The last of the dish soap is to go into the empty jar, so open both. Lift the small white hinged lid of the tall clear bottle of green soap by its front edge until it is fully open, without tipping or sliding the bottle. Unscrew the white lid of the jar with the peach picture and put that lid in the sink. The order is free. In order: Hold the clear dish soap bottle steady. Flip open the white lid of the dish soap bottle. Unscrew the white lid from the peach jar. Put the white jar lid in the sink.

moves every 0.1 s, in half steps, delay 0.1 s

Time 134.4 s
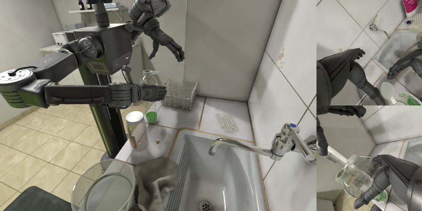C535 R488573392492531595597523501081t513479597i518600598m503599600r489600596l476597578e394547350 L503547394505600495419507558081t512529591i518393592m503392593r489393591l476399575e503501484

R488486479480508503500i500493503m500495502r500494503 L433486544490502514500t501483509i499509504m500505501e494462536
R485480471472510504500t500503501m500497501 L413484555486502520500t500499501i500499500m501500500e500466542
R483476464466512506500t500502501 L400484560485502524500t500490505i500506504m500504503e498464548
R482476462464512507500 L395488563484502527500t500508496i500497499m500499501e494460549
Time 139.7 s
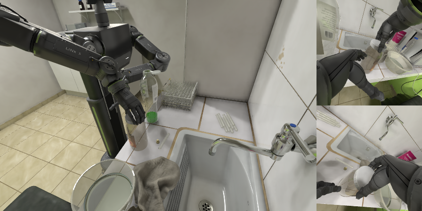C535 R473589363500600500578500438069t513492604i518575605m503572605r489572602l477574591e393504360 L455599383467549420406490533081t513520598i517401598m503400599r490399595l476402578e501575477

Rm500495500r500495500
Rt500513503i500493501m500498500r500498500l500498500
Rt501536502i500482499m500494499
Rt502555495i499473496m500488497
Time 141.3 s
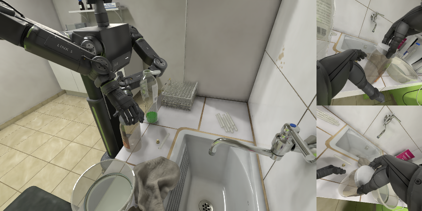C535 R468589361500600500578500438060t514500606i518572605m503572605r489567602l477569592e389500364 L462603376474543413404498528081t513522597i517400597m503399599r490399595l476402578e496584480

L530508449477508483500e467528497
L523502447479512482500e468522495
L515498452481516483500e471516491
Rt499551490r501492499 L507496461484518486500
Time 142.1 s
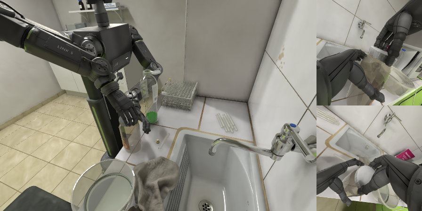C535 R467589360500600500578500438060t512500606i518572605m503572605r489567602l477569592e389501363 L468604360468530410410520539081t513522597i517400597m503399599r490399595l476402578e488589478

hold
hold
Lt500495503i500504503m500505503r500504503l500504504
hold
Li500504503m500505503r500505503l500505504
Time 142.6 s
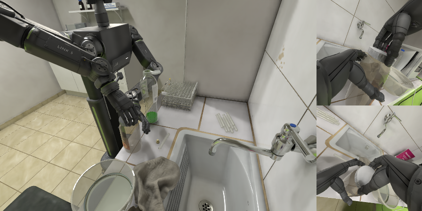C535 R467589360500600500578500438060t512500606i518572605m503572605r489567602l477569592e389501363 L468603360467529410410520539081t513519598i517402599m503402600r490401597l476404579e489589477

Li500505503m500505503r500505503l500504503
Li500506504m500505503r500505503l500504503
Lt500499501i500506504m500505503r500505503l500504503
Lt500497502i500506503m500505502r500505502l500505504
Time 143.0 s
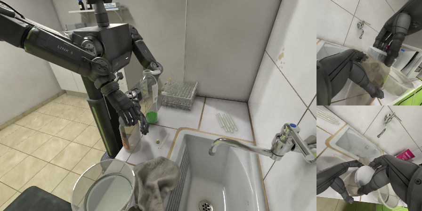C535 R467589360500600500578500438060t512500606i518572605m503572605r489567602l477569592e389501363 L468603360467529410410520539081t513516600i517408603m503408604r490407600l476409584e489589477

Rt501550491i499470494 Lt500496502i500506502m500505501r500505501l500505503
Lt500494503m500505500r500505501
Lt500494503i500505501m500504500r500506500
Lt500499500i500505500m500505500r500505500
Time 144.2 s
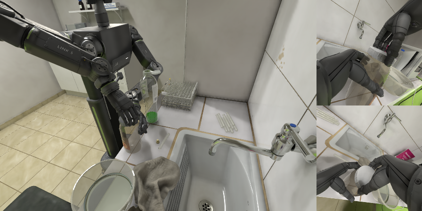C535 R467589360500600500578500438060t512500606i518572605m503573605r489567602l477569592e389501363 L467603360467529410410520539080t513512603i517417606m503422605r490424602l477415587e489589477

Lt503442495i500530500m500517497r500501500l500504502
Lt503446495i499530500m500518498r500510500
Lr500511500l500503501
Lm500518498r500508500
Lr500503500
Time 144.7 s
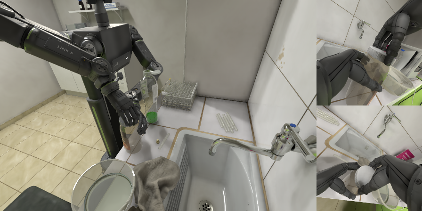C535 R468589360500600499578499438060t512500606i518572605m503573605r489567603l477569592e389501363 L467603360467529410410520539072t513505605i517419606m503422605r489425602l477420590e489589478

Rt502549492r501491498 Ll500501501
hold
R496500506501488502500
R496500506501466502500
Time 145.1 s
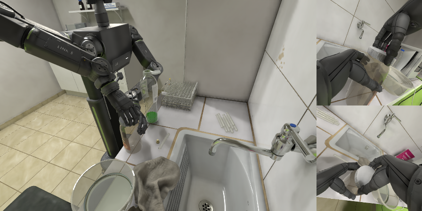C535 R468589360500600499578499438060t512500606i518572605m503573605r489567602l477569592e389501363 L467603360467529410410520539072t513506605i517419606m503423605r489425602l477422590e489589478

R496500506501436502500 Lt502448495r501504500l500502501
R496500508500406500500
R496498508502386499500t494548491i500468493m502480496r501497500 L500498500
R497498510502376499500t490548491i500467493r501501500e612426534
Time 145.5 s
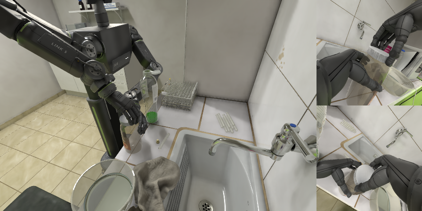C535 R467589360500600499596500473059t522501606i516573605m502572605r489565602l477569592e390495367 L467603361468529410410520538072t513505605i517419606m503423605r489425602l477423591e488589478

R497498510502372499500e605462513
R493498509501370502500t491548491i500468493r501494499e564506483 Lt501449495r500505500l500499500
R489498506501372502500i500469493r501491499e538532465
R486500503501374502500e539542460
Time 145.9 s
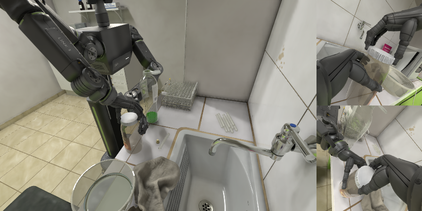C535 R468589361501600500588499548060t511500605i518572606m503573606r489568602l477569592e406487370 L468603360468529410410520539072t513505605i517419606m503423605r489425602l477424591e489589477

R489500500501376502500
R492498503500376500500e554542466
R496498501500376500500e550544467
R496498499500376500500t503549492
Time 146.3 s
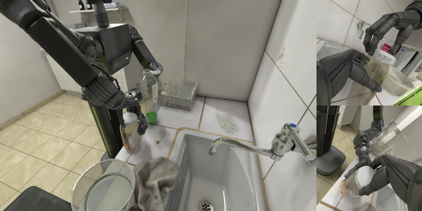C535 R466589361500600500530499595060t508500605i518571605m503573606r489568602l477569592e414494364 L468603360468529410410520539072t512505605i517419606m503423605r489425602l477424591e489589477

R495498498498376501500
R496498499498376501500 Lt501450496m501518498
R498498501500376500500t504549493i499471494
R498498501500376500500e567496520
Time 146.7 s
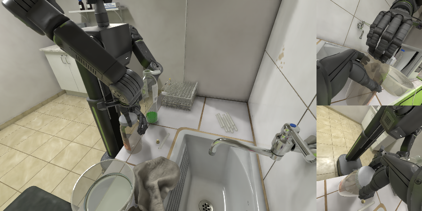C535 R465589360500600500455500590060t509500605i518571605m503572606r489568602l477569592e424499361 L468603360468529410410520539072t511505604i517419606m503422605r489425602l477424591e488589477

R500498500500378500500t504549492r501491498e562484531
R500498500500378500500
R500498500500376500500t503549492m501481496r501493499 Lt503451496
R500498500499376498500
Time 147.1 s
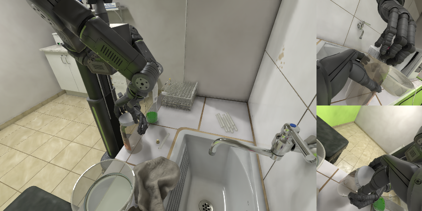C535 R466589360499600501406499535060t513499605i518571605m504572606r489566602l477569592e435497366 L468603360468529410410520539072t511506604i517420606m504423605r489425602l477424591e488589477

R501498502499376498500r501495499e510470528
R501498502499376498500
R503498503499376498500e474484503
R503498503501376497500
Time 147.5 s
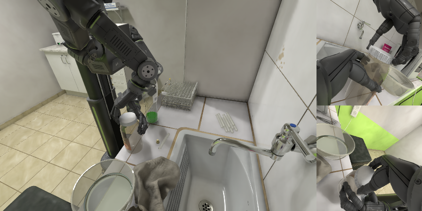C535 R466589359499600500408499460060t514499606i518571605m504572606r489566602l477569592e437492371 L468603360468529410410520539072t511506604i517420606m504423605r489425602l477424591e488589477

R501498504501386497500
R500498506501404497500r501493499e454494491 Lt504451496i499529499
R501496508499434498500e458502485
R500494506500464500500
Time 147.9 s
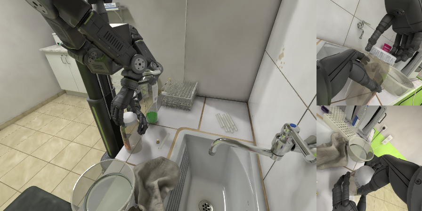C535 R467588359499600500453499412060t514499606i518571606m504572606r490566602l477569592e429490370 L468603360467530410410520539072t511506604i517420606m503423606r489425602l477424591e489589477

R499492504
R499490503502498499500 Li499528500r501503500
R499490503
hold
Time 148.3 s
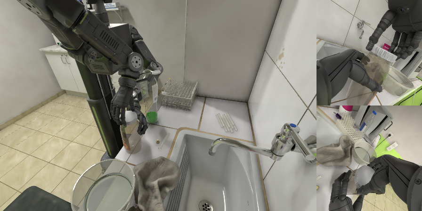C535 R467587359499600500462500408060t514499606i518571606m504572606r490566602l477569592e426490368 L468603360467529410410520539072t513506605i517420606m504423606r490425602l477424591e489589477

hold
hold
hold
R499488504 Lt501475502i500515501m500509499r500502500
R498474505 Lt500501500i500501500m500501500r500501500l500499500
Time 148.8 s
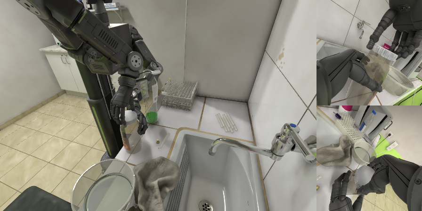C535 R467587359500600500461500408060t514499606i518571606m504572606r490566602l477569592e425490368 L468603360467529410410520539072t513506604i517420606m503423606r490425602l477424591e489589477

R497464503 Li500499500m500499500r500499500
R499462503 Lt500500499i500499500m500498500r500498500l500498499
R498470501501498497500 Lt500499499i500499500m500498500r500497500l500498499
R499480498502492493500 Lt500500499i500499500m500498500r500497500l500497499
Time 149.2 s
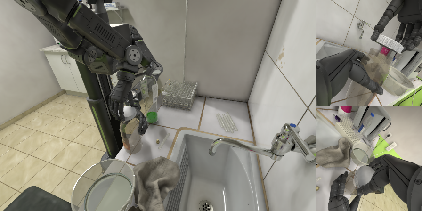C535 R467581359500600500461500408060t514499606i518571606m504572606r490566602l477569592e421488370 L468603360467529410410520539079t513510603i517416605m503420606r490423602l477422591e489589477

R497486492504486488500 Lt499508496i500490496m500488499r500488500l500491496
R498484488507480483500 Lt499518490i500481490m500479493r500481496l500482489
R497478486507474478500 L497500510501498502500t498516490i501483490m500481492r500480492l499481486
R498476484508468474500 L494500519502496506500t498509493m500487492r500487493e495518515
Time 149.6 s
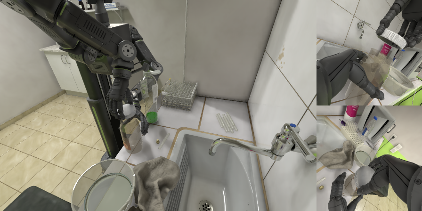C535 R467578358507600504470506405060t514499606i518571606m504572606r490566602l477569592e413488369 L468603360467529410410520539081t512522597i517403599m503404602r489408600l477409583e489589477

R498476482509466473500 L490504538504490511500t500501499r500491494e489534529
R498478482509466473500 L485504552506488517500t501498502i500499500m500498498r500495497e481548541
R498478482509466471500t500549492r501494499 L476504568507488521500e471560555
R500480483508466469500 L467502578509492524500e466564564
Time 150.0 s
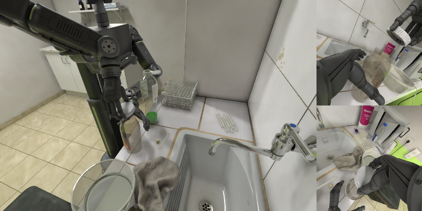C535 R467574354522597513492515402060t514499606i518571606m504572606r490566602l477569592e394493367 L466604367470530409407512535081t512526594i518396595m503396596r489396593l476401577e487593482

R500482483506468470500 L454498585509502524500e479552565
R500486483504468471500 L445492588511512524500e499532562
R500490481502470470500 L441482589510524522500e525512557
R500492483501470468500 L441474589511532519500e545496554
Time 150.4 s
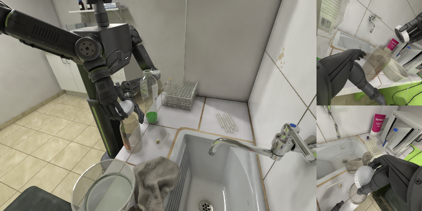C535 R468572351536591523515519403060t513499605i518571606m504572606r490567602l477569592e380498370 L458604381464531412407496537081t512525595i518396595m503396596r489396593l476401577e484603493

R502496482498472465500 L451464592512538517500e563480551
R505500483495476463500 L462456595514542514500e577464549
R509506484495480462500 L479450599514544510500e592444549
R519510487495484462500 L492444601513544508500e601426551
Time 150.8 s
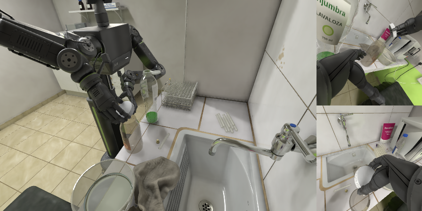C535 R469571348550582529535512407060t513499605i518571606m504572606r490567602l477569592e372502372 L449598398443533425418483555081t512525595i518396596m503396596r489396593l476401577e493601503

R534516488491492465500 L506438600515544505500e606404553
R552518490489502470500 L518434596516544503500e605382555
R572518493489514483500 L527432592518544502500e602360559
R585516495490524495500 L533432590519542500500e591342563
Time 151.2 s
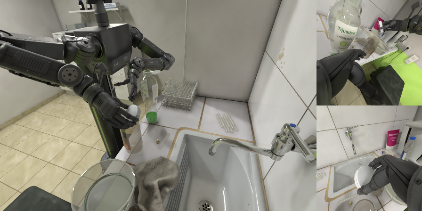C535 R476574345564571528540500408060t513499605i518571606m504572606r490567602l477569592e368517367 L450588415425537445435476572081t512525595i518396596m503396596r489396593l476401577e511586512

R587512498491530505500 L534436583517540500500e571338561
R577508500494530513500 L533442573516534498500
R554504502496524512500 L526454554513526500500
R533502503500518511500 L517464536508518499500
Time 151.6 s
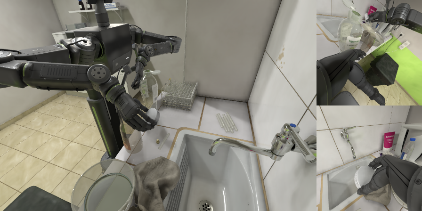C535 R491577344565574514525497403060t513499605i518571606m504572606r490567602l477569592e380533356 L456578430416542467452467581081t512525595i518396596m503396596r489396593l476401577e524560523

R514500503
L503490509
L499496504500502500500
hold
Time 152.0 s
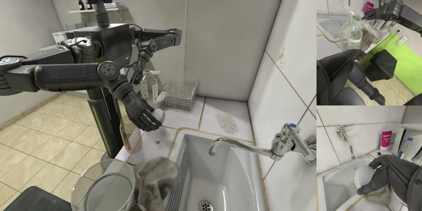C535 R494577343563577511519498402060t513499605i518571606m504572606r490567602l477569592e387538353 L457574433414543473457465583081t512525595i518396596m503396596r489396593l476401577e526550527

L499500503
hold
R502500499
R509508490499502503500
R521518475499506504500
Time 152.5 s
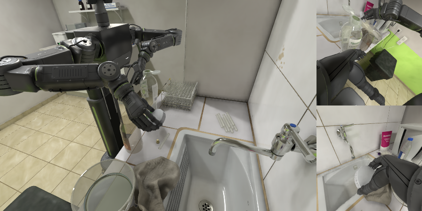C535 R494577343563577511519498402060t513499605i518571606m504572606r490567602l477569592e387538352 L457574433414543473457465583081t512525595i518396596m503396596r489396593l476401577e526549528

R534532460499508509500
R547548447500510511500
R559564440499512515500
R569578437500516517500e600552487
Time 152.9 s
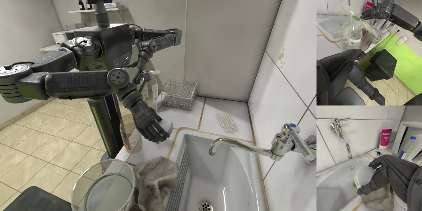C535 R501584335560580508515499401060t513499605i518571606m504572606r490567602l477569592e394543350 L457574433414543473457465583081t512525595i518396596m503396596r489396593l476401577e526549528

R578592440501516521500
R583602447502516523500t502550492i498471494
R587612458503516525500
R586616473501516527500e642550529
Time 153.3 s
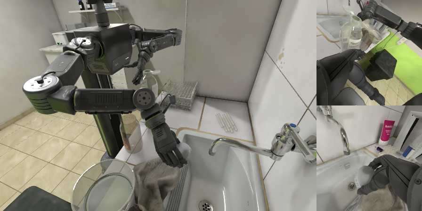C535 R514601324549587504506502400060t513499606i518571606m504572606r490567602l477569592e413553349 L457574433414543473457465583081t512525595i518396596m503396596r489396593l476401577e526549528

R585612488501514527500e647542542
R581600500501512527500e648534555
R573586514503510526500e645532566
R566570525503508526500e637522578
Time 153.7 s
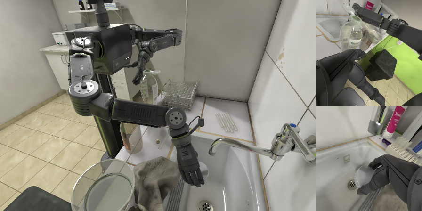C535 R529621321534594503497504400060t513499606i518571606m504572606r490567602l477569592e438561355 L458574433414543473457465583081t512525595i518396596m503396596r489396593l476401577e526549527

R557550533503508525500e624514585
R549530535504506522500e613506589
R539512537503504520500e599502585
R530498536502504518500
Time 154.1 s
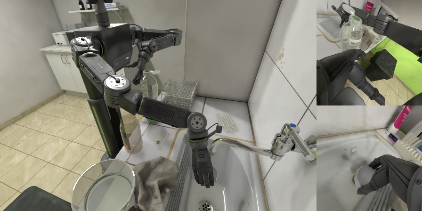C535 R539630326520598505492507401060t513499606i518571606m504572606r490567602l477569592e459564369 L458574433414543473457465583081t512525595i518396596m503396596r489396593l476401577e526549527

R522490532501502515500
R514488527502502510500
R507488519502502506500
R500490513501502504500
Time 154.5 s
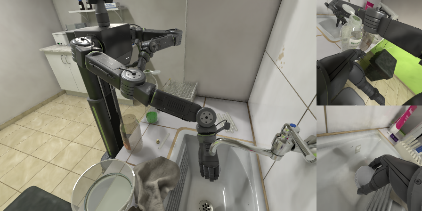C535 R543630331512599507490508401060t513499606i518571606m504572606r490567602l477569592e471563381 L458574433414543473457465583081t512525595i518396596m503396596r489396593l476401577e526549527

R497494510
R496496506499500503500
hold
R495496504
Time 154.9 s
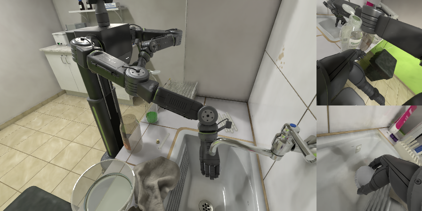C535 R543629332510599507490508401060t513499606i518571606m504572606r490567602l477569592e475563386 L457574433414543473457465583081t512525595i518396596m503396596r489396593l476401577e526549527

Re498500501
hold
hold
R492496503
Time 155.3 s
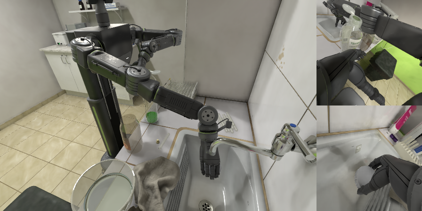C535 R543629332510599506490507401060t513499606i518571606m504572606r490567602l477569592e476563387 L458574433414543473457465583081t512525595i518396596m503396596r489396593l476401577e526550527

R490496502
hold
R491498503
hold
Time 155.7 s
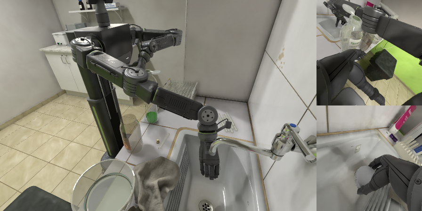C535 R543629332510599506490508401060t513499606i518571606m504572606r490567602l477569592e474562384 L457574433414543473457465583081t512525595i518396596m503396596r489396593l476401577e526549527

hold
hold
hold
R494504502e500508500 L498508501e500502500
R494518502e500522500 L498520501e500516500
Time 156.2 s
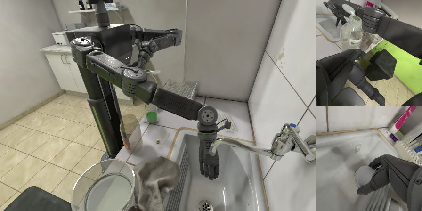C535 R543629332510599507490508401060t513499606i518571606m504572606r490567602l477569592e473563383 L458574433414543473457465583081t512525595i518396596m503396596r489396593l476401577e526549527

R495534504e501538502 L498536501e501534502
R497548503e505550507 L499550503e501548502
R497558503e511560519 L499562503e499560503
R497562503e514564527 L497566503e499564503
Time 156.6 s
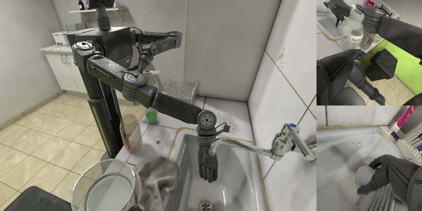C535 R542635332510599507490508401060t513499606i518571606m504572606r490567602l477569592e473568382 L458580433414543473457465583081t512525595i518396596m503396596r489396593l476401577e526555527

R495560504e512562521 L497562503e498562501
R495558504e508560516 L496558501e500558500
R495554504e502556506 L496554501e500554500
R495552504e501556504 L498554501e500554500
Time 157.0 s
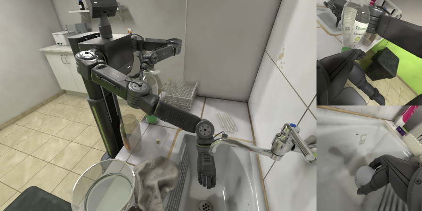C535 R543646332510599507490508401060t513499606i518571606m504572606r490567602l477569592e475579386 L458591433414543473457465583081t512525595i518396596m503396596r489396593l476401577e526566528

R495552504e501556502 L498554501e501554502
R495550504e500556500 L499554503e501554502
R495550504e499556498 L497554503e501554502
R494552502e501556502 L497554503e501554502
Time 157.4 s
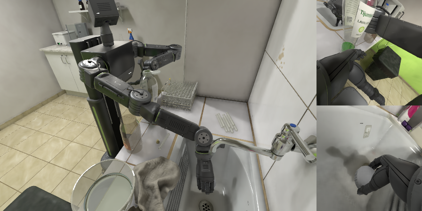C535 R543656332510599507490508401060t513499606i518571606m504572606r490567602l477569592e475589386 L458601433414543473457465583081t512525595i518396596m503396596r489396593l476401577e526576527

R494550502e495554493 L498550501e500552500
R495540504e488548479 L498542501e502544499
R495524504e489534481 L498528501e502530499
Re495516491
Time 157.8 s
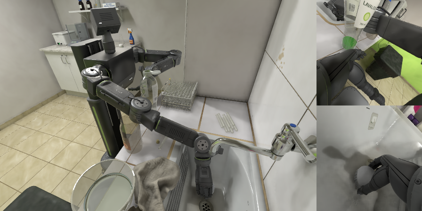C535 R543665332510599506490508401060t513499606i518571606m504572606r490567602l477569592e474598384 L458610433414543473457465583081t512525595i518396596m503396596r489396593l476401577e526585527

hold
hold
hold
R497498503
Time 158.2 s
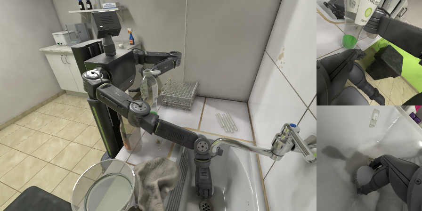C535 R542667332510599506490508401060t513499606i518571606m504572606r490567602l477569592e473600382 L457612433414543473457465583081t512525595i518396596m503396596r489396593l476401577e526587527

hold
R497498503t500531499i498482498m500489498r501497500
R494502502t500505501i500497500m500498500r500499500
R494504502t500499500i500501500m500501500r500501500l500501500
